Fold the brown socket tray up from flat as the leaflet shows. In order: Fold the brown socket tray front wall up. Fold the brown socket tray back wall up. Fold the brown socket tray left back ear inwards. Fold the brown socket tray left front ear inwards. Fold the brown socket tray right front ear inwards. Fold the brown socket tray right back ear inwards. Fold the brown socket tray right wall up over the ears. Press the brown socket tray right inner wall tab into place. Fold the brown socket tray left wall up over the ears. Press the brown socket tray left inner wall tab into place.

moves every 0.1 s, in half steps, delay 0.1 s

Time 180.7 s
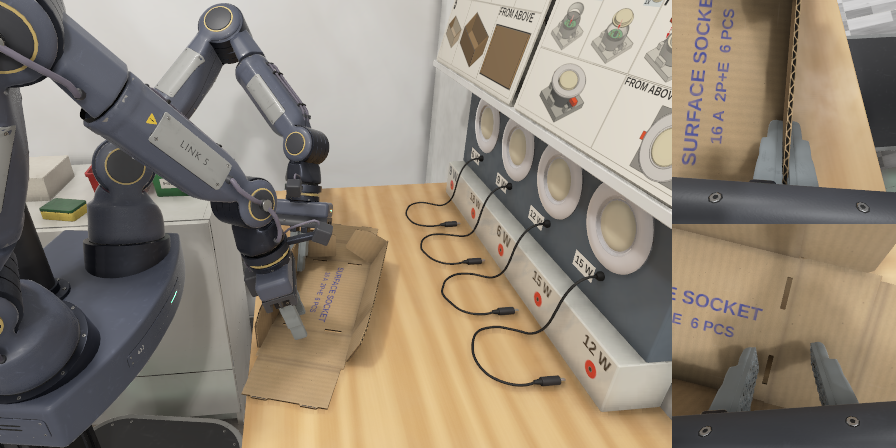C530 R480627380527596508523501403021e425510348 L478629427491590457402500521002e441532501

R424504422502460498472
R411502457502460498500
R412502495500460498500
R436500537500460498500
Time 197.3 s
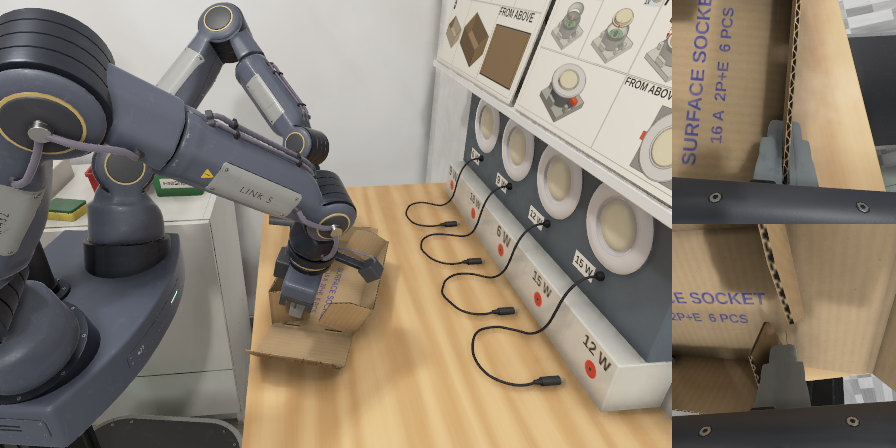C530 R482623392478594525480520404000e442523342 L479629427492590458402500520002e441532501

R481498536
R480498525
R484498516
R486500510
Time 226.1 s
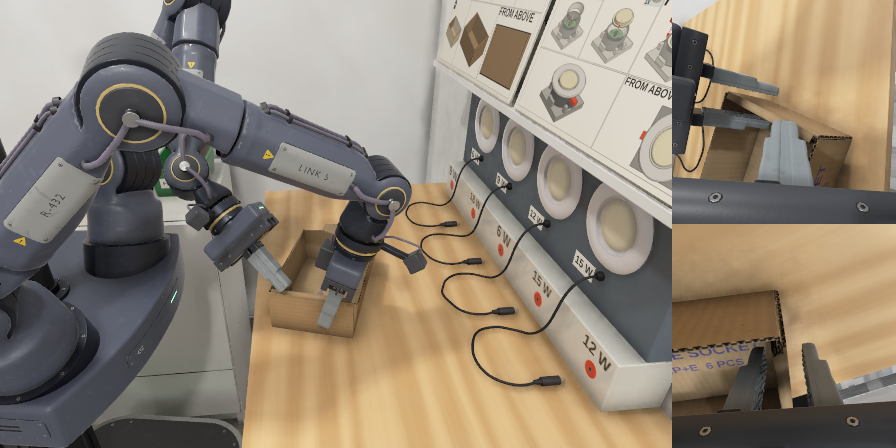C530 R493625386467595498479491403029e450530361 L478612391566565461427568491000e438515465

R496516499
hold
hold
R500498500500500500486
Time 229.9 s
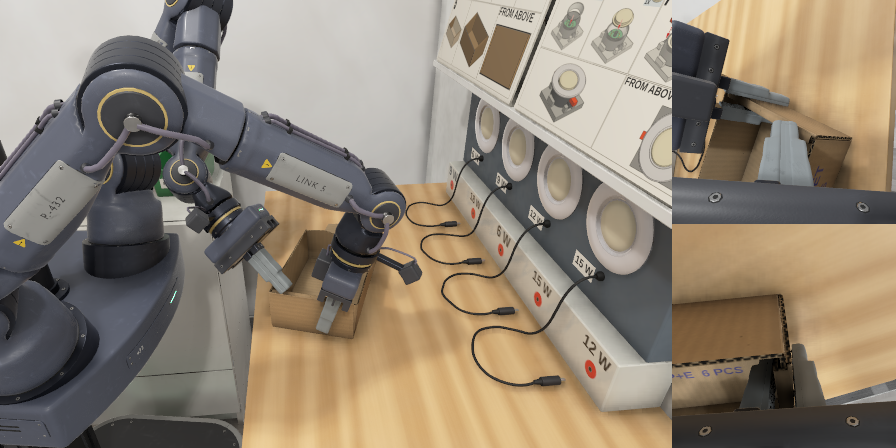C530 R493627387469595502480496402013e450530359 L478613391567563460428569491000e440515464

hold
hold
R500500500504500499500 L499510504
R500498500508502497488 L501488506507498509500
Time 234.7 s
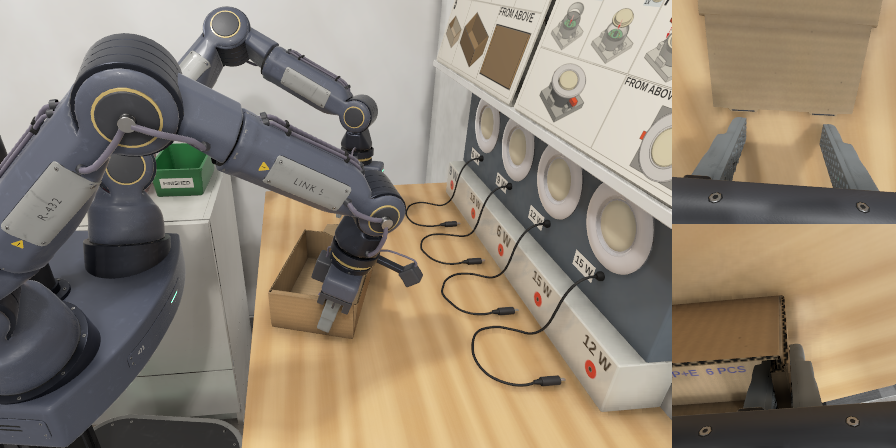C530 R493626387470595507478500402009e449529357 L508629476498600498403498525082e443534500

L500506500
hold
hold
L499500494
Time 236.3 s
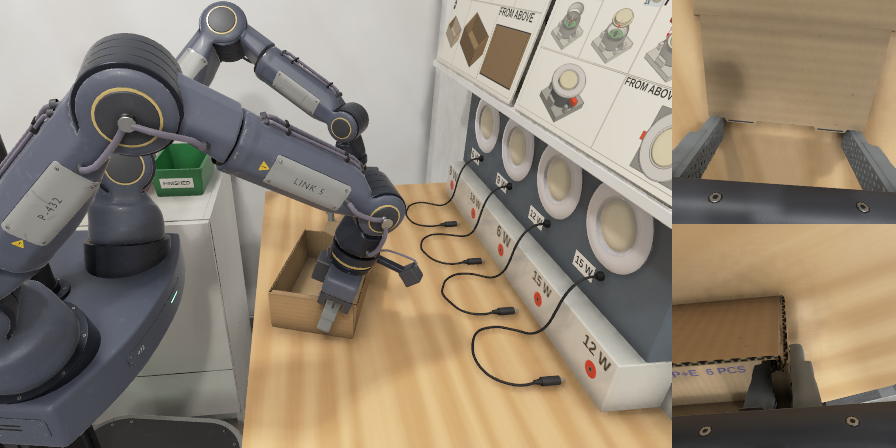C530 R493626387470595506478500402009e449529357 L507630474507600500403507522098e441531499

L497498490498496500500
L497496490500494502500
L499494492499492506500
L499494492499494510500
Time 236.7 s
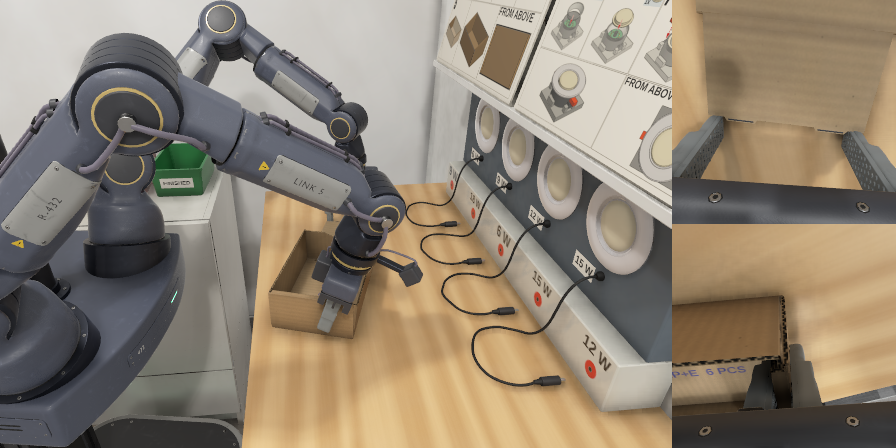C530 R493626387470595506479500402009e449529357 L507630474505600501402505519098e441531499

L499494490497496510500
L498488488487502508500
L498480484473506508500
L497478479462504509500e490526539
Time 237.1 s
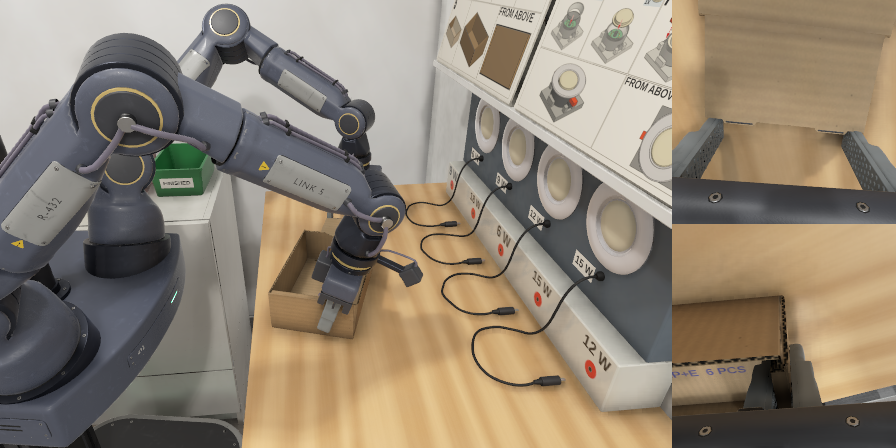C530 R493626386470595506478500402009e449529357 L507627473497599489402500522098e442533501

L497480477463502507500e493528537
L497486481475500505500e495518523
Le499508510
hold
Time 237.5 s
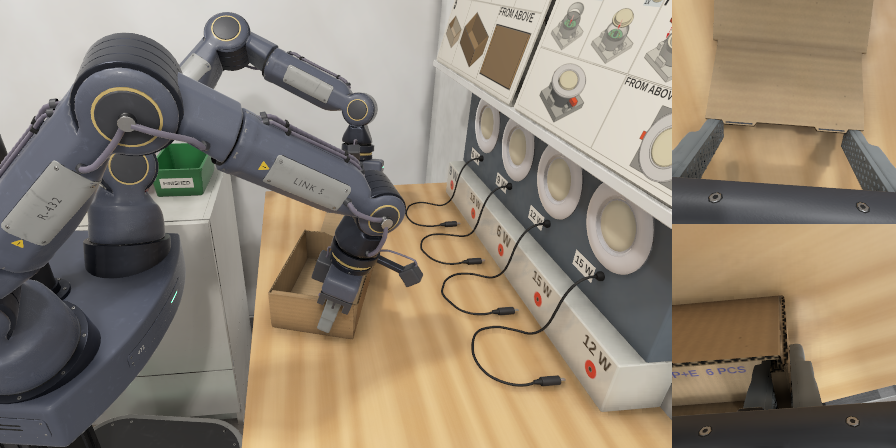C530 R493626386470595506478500402009e449529357 L507625471494597476402500522098e441537506

hold
L493500481483500504482
L488500470471500506462
L488506458465500507500
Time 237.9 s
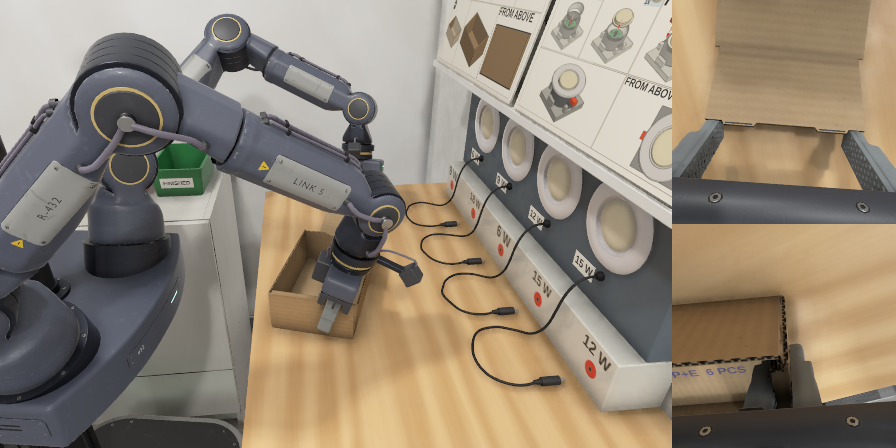C530 R493626386470595506479499402009e449529357 L506624468492593464402500522095e441539508

L491510452467500507460
L492518444475500505490
L493518452490500503475
L492520454501490506500
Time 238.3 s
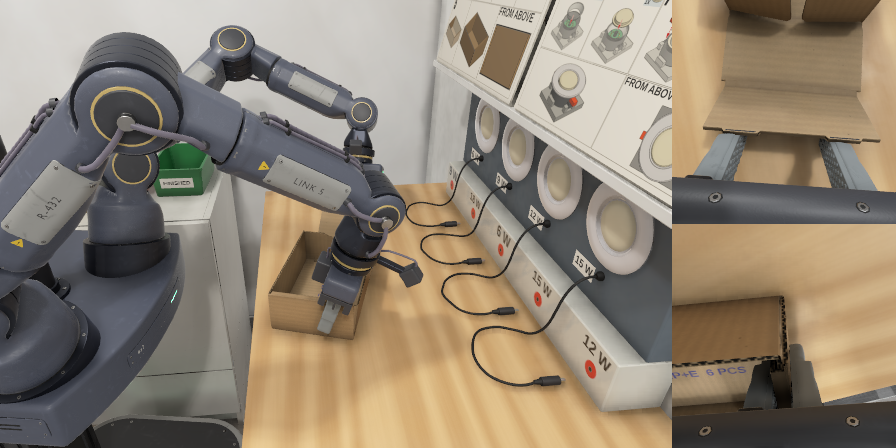C530 R493626386470595506479500402009e449529357 L504627459489587452402499521057e442544511

L502504472508478511500
L504484486512472514500
L506476489514470514500
L506468487516468514500
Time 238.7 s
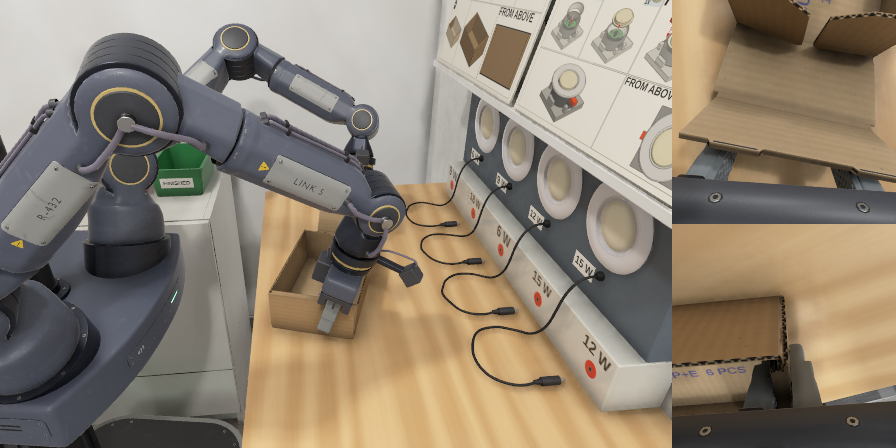C530 R493626386470595507477500403009e449529357 L505625457489590458401488500046e444541506

L507466483516466514500
L507468477514466514500
L508468471514466514500
L507470467516466514500
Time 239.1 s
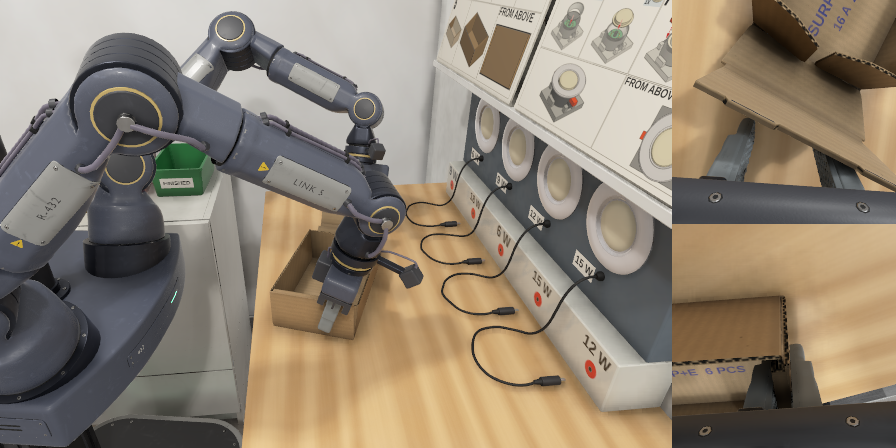C530 R493626386471595507475500403009e449529357 L506618453487593466405478476047e445535499

L505472462516464514500
L505478462514464514500
L505482462514466514500
L501484462514466514500
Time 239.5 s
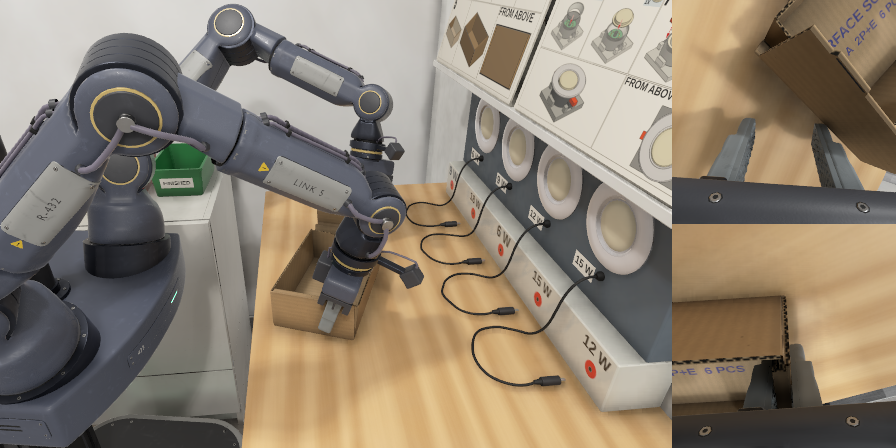C530 R493626386471595507476500403009e449529357 L507614446484595473417473452046e448532491

L499488462514466514500
L499492464516466514500
L499496464516468514500
L498500459514468514500
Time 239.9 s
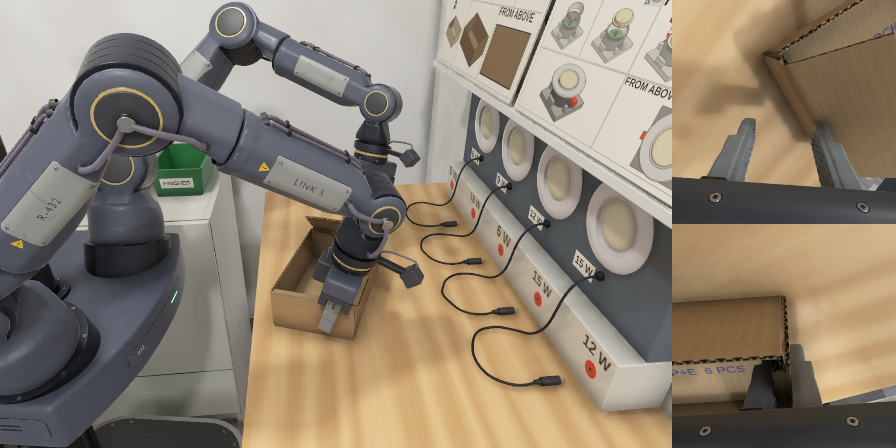C530 R493626386471595507476500403009e449529357 L507613440480596480431472433046e452531483

L496506459514466516500
L493510467514468514500
L488512472514468514500
L488514482514468514500
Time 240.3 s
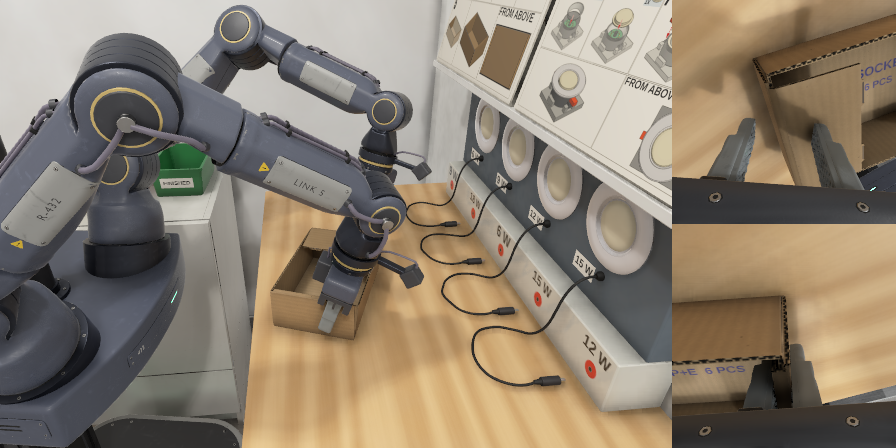C530 R493626386471595507476500403009e449529357 L506614433474595484452473416046e455532476

L489516490514468516500
L490516499516468516500
L492516503516468514492
L493520503517480507500
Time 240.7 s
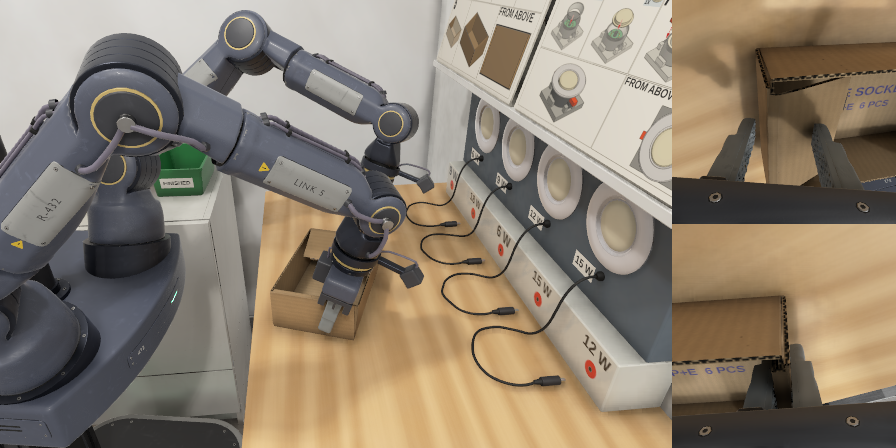C530 R493626386471595507477500403009e449529357 L504618432466593488479480404046e458534471

L497526504518492499487
L498530502519500497500
L498534502519500497482
L498532502519500495500
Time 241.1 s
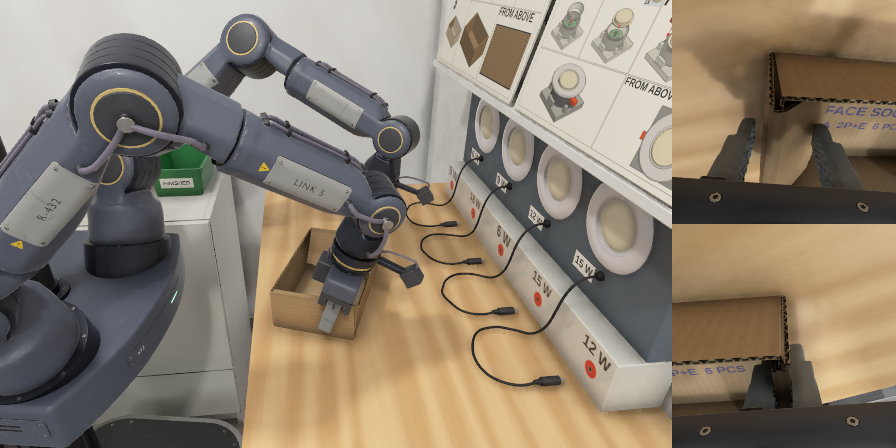C530 R493626386471595507477500403009e449529357 L504623432468595499479491403046e460535466

L499524504519500495473e509510479
L501512508
L499508508504500499490
L500506512502500500490
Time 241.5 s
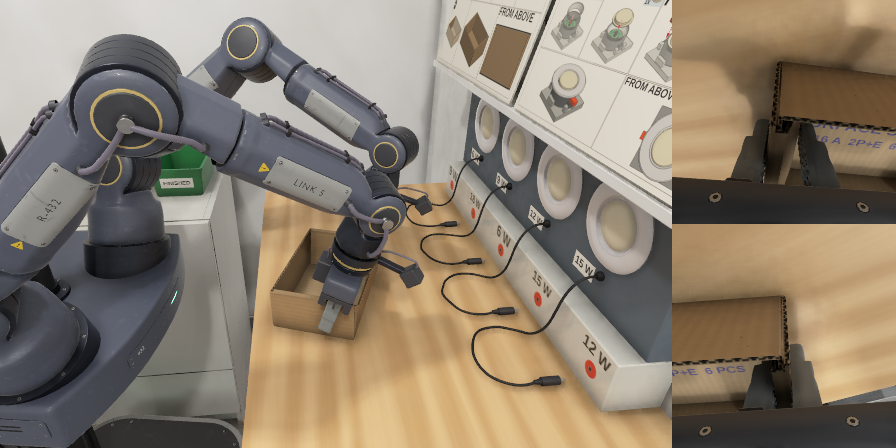C530 R493626386471595507477500403009e449529357 L504625433470595506479499402021e460535465

L502504514504498501490
L500504512504498501490
L501506508504498501492
L500506502502498500495
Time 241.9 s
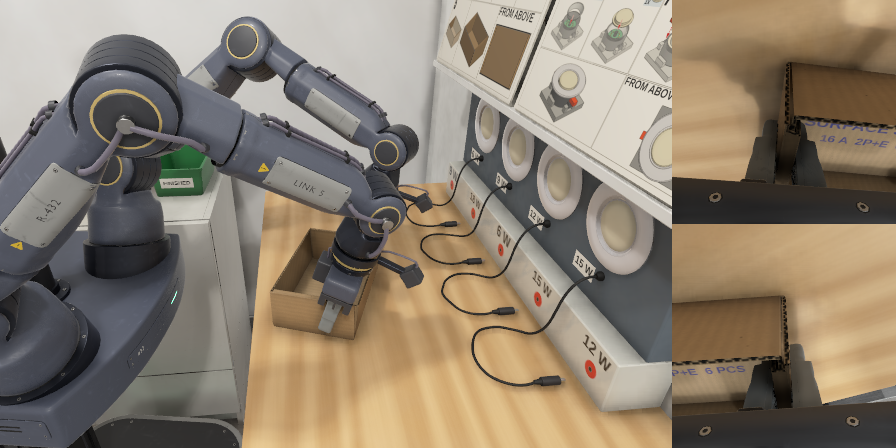C530 R493626386471595507477500403009e449529357 L505625435470595507478500402009e460535465

L500506502502498500495
R498500500500500500500 L498506502500498500495
hold
hold
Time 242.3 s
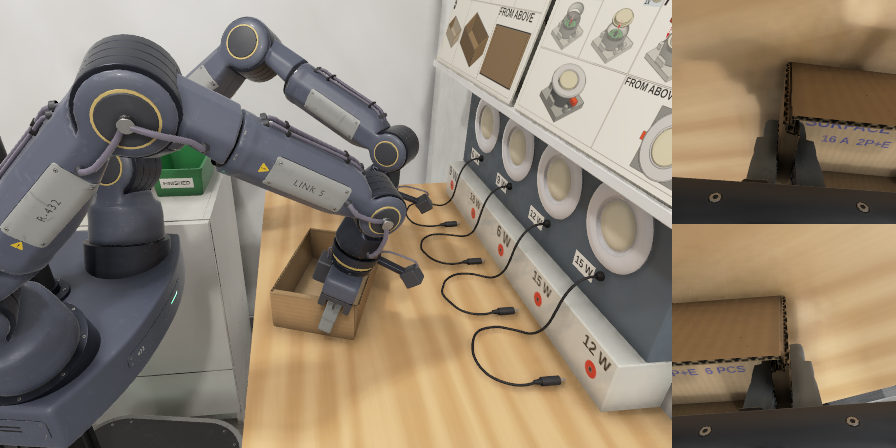C530 R494626386471595507477500403009e449529357 L505625435470595508478501403008e460535465

hold
hold
R498498500500500500500
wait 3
R498500500500500500521 L498502502
R498496500500498500500 L498500502
R496474501500496502500
R493446507498496500500
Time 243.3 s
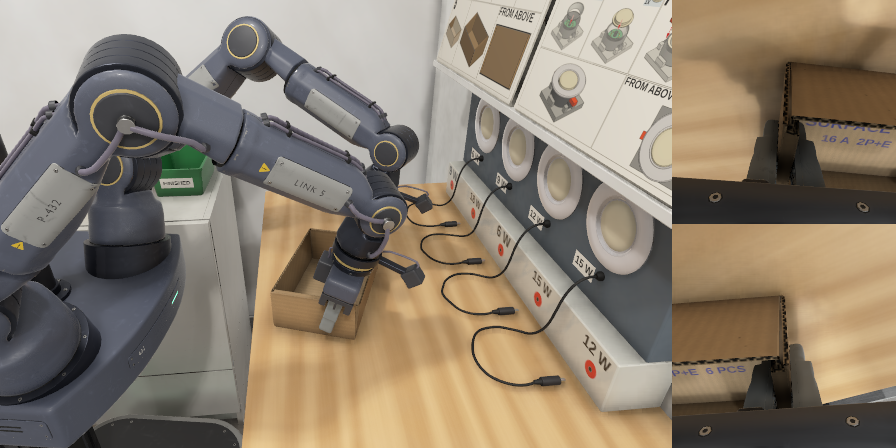C530 R493624386470595506477499403015e449528357 L504625435470595506478499402008e460535465

R487420518498496486500
R480412525496498473500 L498498500
R472418540495500467500
R469430558493500465470
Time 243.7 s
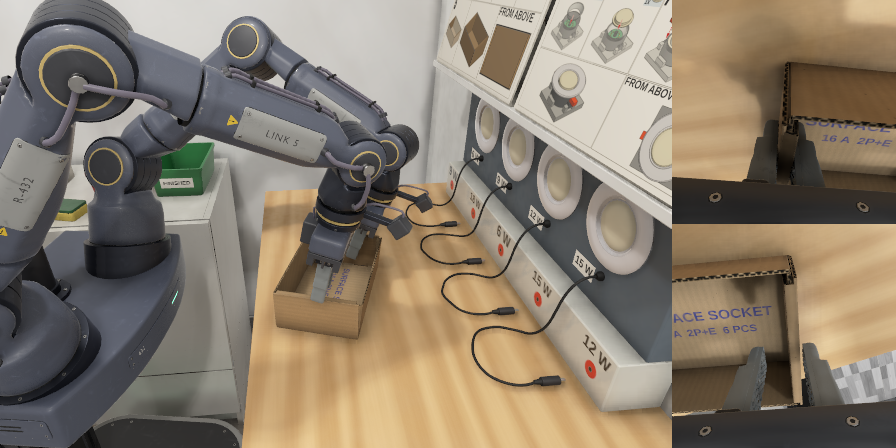C530 R489606393488599502478500402030e435517358 L505625435470595507479501402008e460535465

R467448574491500464500 L498500500
R468462584491500464500
R477480590493500465500
R484490595493500465500
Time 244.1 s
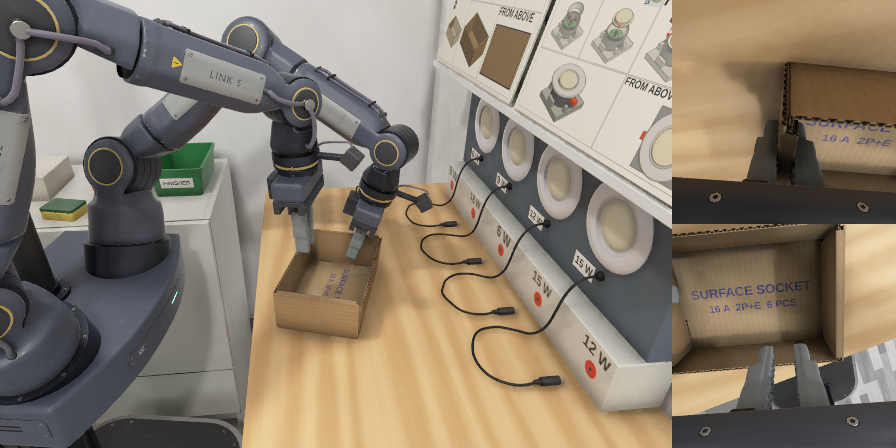C530 R484600409512599497478500402002e422510365 L505625435470595507479500402008e460535465

R494502596493502465500
R504510596493502465500
R519520592493500465500
R529528583493500465500
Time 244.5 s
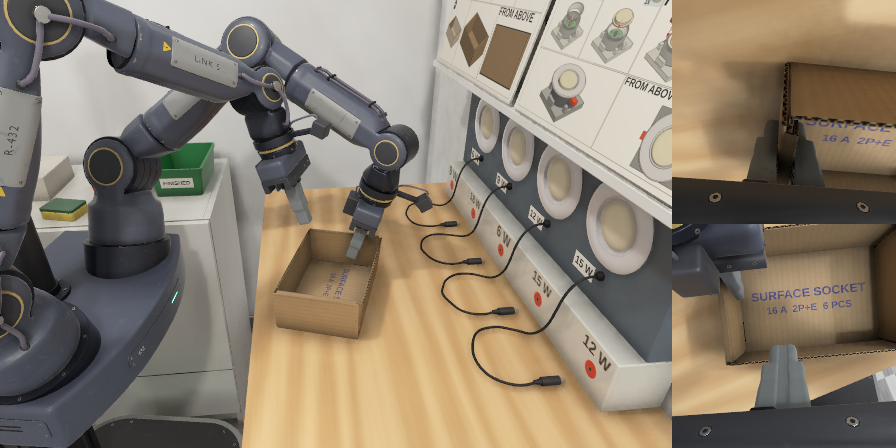C530 R487603431539592491477500403000e417512382 L505625435470595507479500402008e460535465

R530532557491500462500
R526532530493500465500
R515532510497498479500
R506530499499500492500
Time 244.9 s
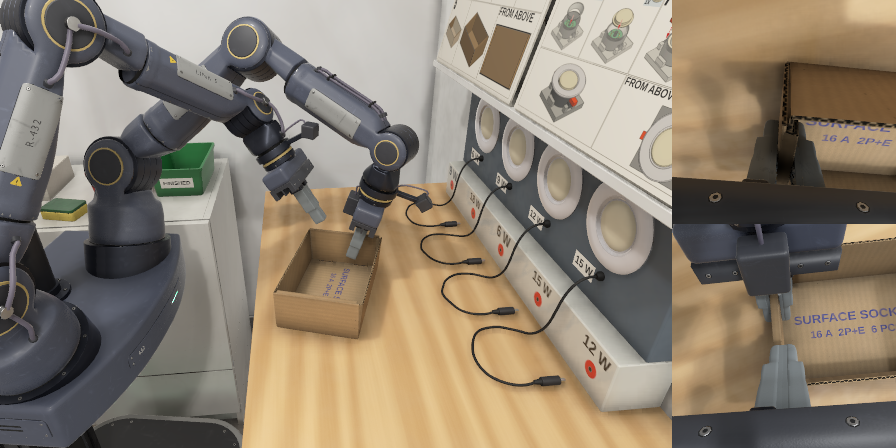C530 R491610438555582487477500403000e413518398 L505625435470595507479500402008e460535465

R501524494
R497520493 L498498498502500500500
R497520493 L498498500508500499500
R497524493 L500498502514500498500
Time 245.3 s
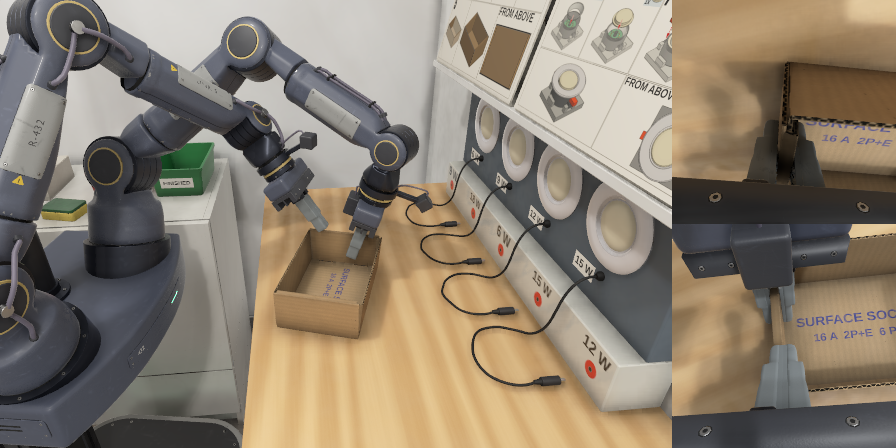C530 R491611437557581487477501403000e412519400 L505625435470595508479501402008e460535465

R497530492 L500498502519500497500
R495534491 L499498504523500495515
R495536491 L499498504523500495503
R495538491
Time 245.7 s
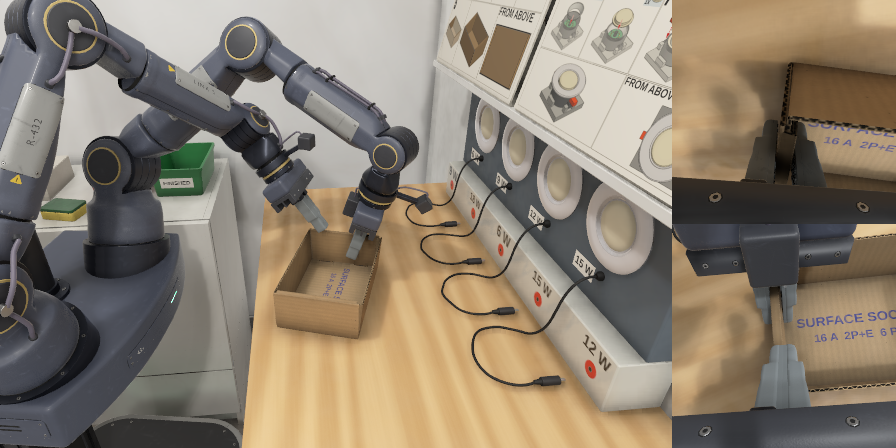C530 R491612437558580488477502403000e412519401 L505625436472595515480510402022e461535462

hold
hold
R497536492497500508500 L500498500502500500500
hold
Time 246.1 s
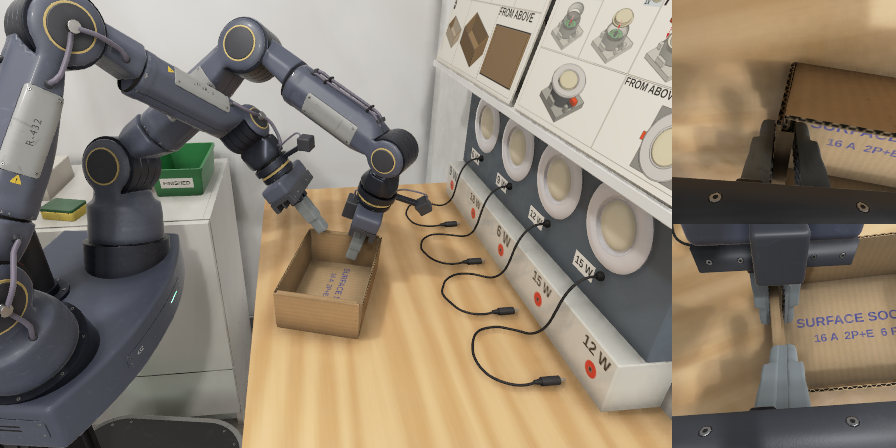C530 R491612437558580488477502403000e411519401 L505625436472594517480511403013e461535461

L500498500500500500500
L500498498498502500500
hold
L500498500500500500500
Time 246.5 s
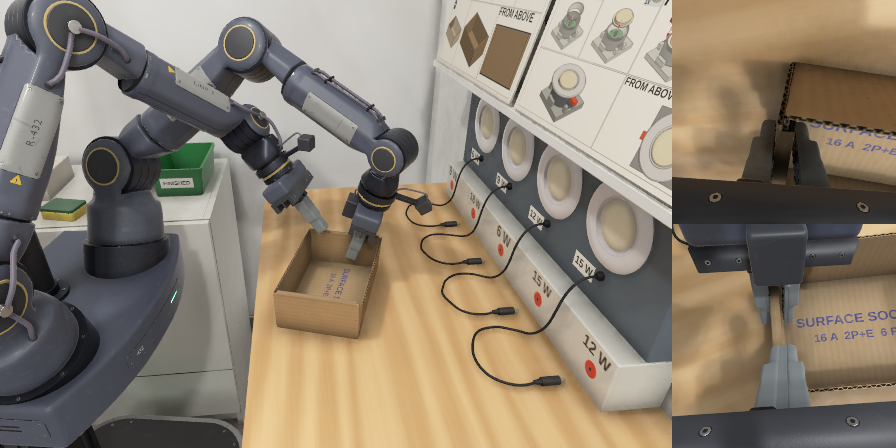C530 R491612437558580488477501403000e412519400 L505625436472595516479510403013e460535461

hold
hold
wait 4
R497510495 L500498500502500500527
R498488500
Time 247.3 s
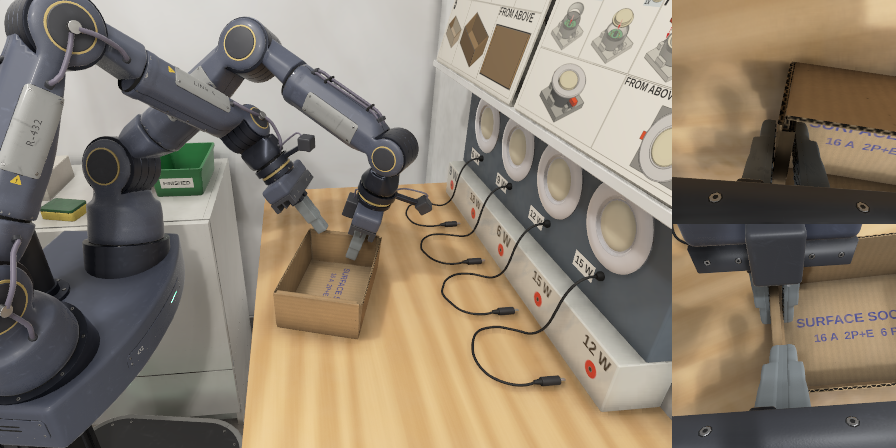C530 R491612437557581487477501403000e412519400 L505625436471595515479510403013e460535461

R498484500 Le505506509
Le508512517
R496496497 L498500498e507514519
R487480494 L503482494e503504507
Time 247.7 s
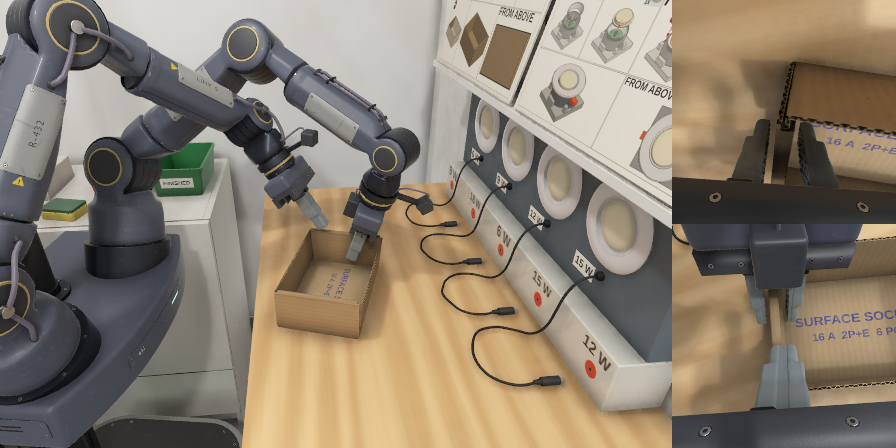C530 R491610437556582487477500403000e412519399 L505625436471595516479510403037e461537464

R470456486500500500540 L511454492e497492493
R457442474500500500540 L518428486
R453444459500500500540 L523416483500500500540
R455452449500500500540 L522410491
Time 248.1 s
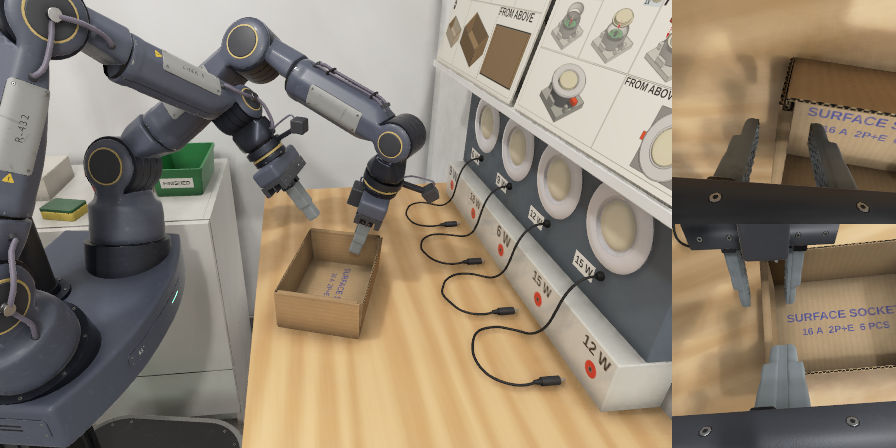C530 R485601434556582487477500403000e406511390 L508614434472595516479510403040e460534462

R457458445500500500540 L514408504
R458462443500500500540 L503410523
R456464439500500500540 L492416539
R460468444500500500534 L487430547
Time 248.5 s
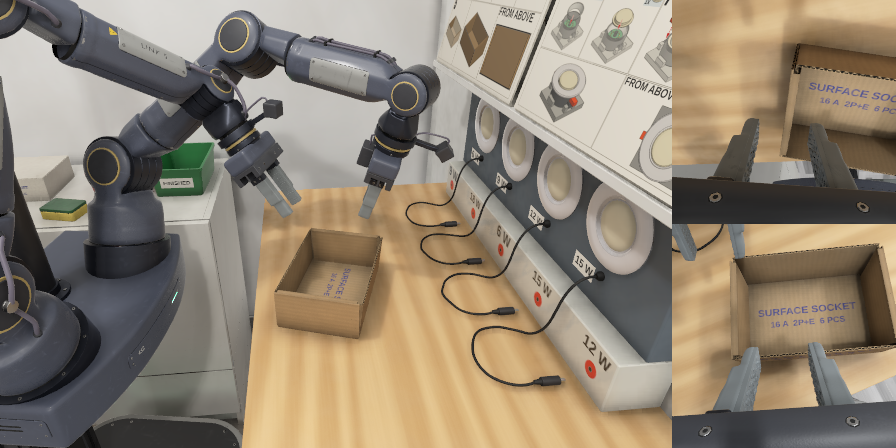C530 R475592421556582488478500402061e398505376 L510593438472595516479510403040e457530462

R468476455 L486448542
R480486471 L490468529
L494488511
hold
